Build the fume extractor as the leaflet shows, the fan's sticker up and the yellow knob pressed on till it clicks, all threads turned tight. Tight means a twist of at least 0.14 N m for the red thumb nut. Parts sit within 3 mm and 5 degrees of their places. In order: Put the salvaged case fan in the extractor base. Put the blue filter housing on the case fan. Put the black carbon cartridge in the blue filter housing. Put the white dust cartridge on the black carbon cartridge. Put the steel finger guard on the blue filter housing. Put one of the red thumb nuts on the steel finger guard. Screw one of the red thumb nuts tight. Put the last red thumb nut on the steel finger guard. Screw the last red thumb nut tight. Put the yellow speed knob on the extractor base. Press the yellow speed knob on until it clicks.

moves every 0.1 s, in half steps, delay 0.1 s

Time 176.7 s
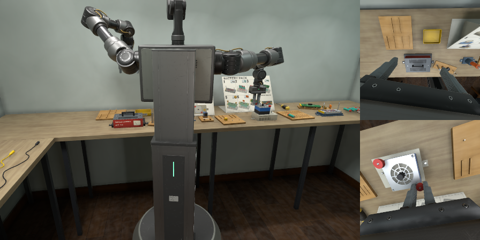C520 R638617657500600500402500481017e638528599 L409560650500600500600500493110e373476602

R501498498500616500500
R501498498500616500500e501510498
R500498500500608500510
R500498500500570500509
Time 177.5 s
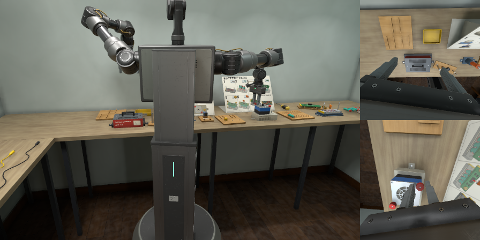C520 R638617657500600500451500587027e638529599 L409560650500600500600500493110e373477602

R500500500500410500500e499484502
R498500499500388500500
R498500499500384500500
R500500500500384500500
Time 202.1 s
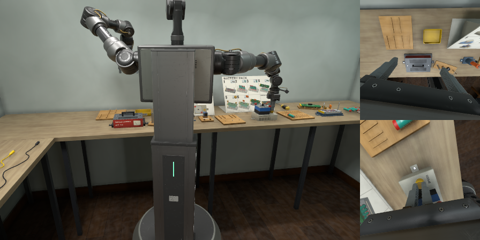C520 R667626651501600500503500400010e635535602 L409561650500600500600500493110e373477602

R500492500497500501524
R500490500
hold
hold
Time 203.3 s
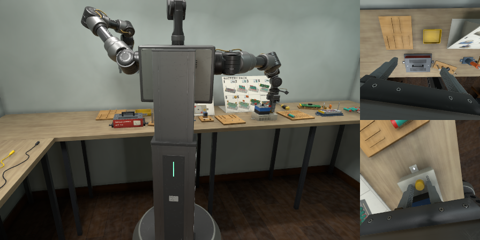C520 R667629651500600499503499400034e635536603 L409560650500600500600500493110e373477602

R501500498500500500466
hold
hold
hold
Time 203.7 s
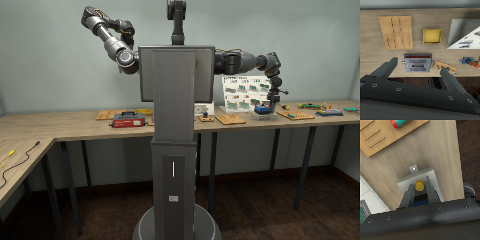C520 R667629651500600499503499400023e635537603 L409560650500600500600500493110e373477602

hold
hold
R500500500
R500498500
R500496500
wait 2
R500496500500500500515
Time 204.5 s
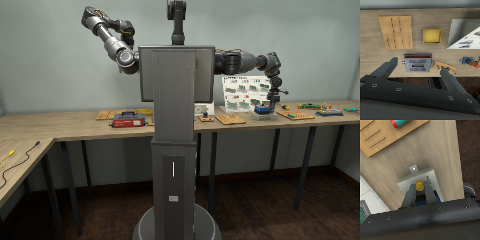C520 R667629651500600499503499400023e635536603 L409560650500600500600500493110e373477602

hold
hold
hold
R500496500
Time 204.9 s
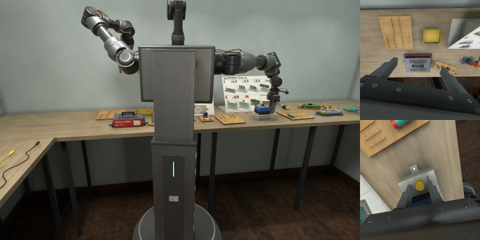C520 R667628651500600499503499400038e635536603 L409560650500600500600500493110e373477602

R500478500
R500452500
R500422500
R499402497501500498540
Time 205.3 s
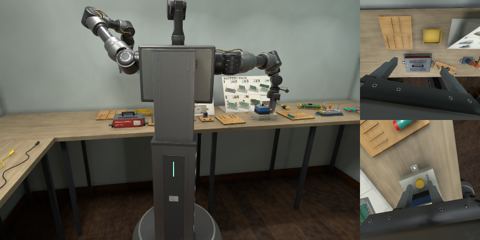C520 R667624651500600499503499400038e635533602 L410560650500600500600500493110e373477602

R499392491500500500540
R501392481500500500540
R506402466499500502540
R508416454499500502540
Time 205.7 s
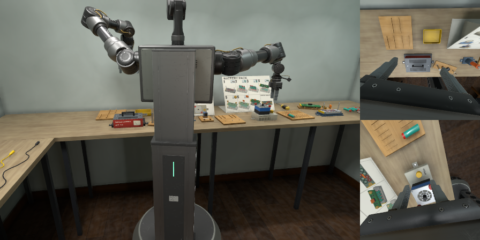C520 R667605650501600499503499400051e638520597 L409561650500600500600500493110e373477602

R508434456500500500537
R505454463
R503472473
R502482484
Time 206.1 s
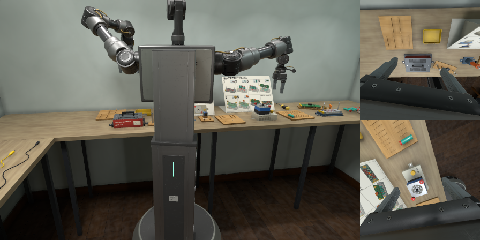C520 R669589642501600500503500400109e643512587 L409560650500600500600500493110e373477602

R500490494
hold
hold
hold
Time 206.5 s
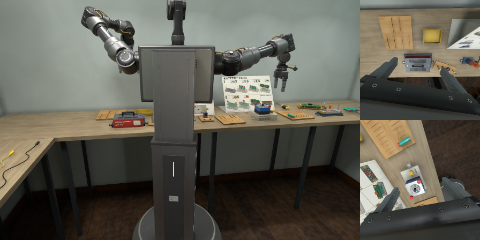C520 R669586639501600500503500400110e644510584 L409561650500600500600500493110e373477602

hold
hold
hold
hold
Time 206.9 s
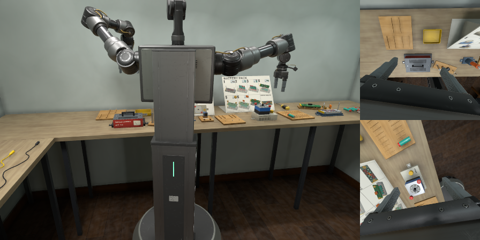C520 R669586639501600500503500400110e644510585 L409560650500600500600500493110e373477602

hold
hold
hold
hold
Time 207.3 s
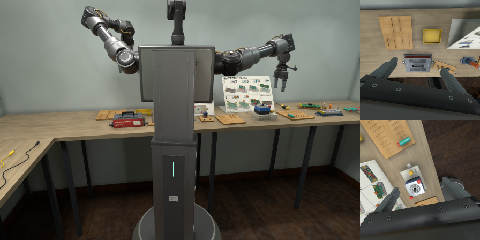C520 R669586639501600500503500400110e644510585 L409560650500600500600500493110e373477602

done
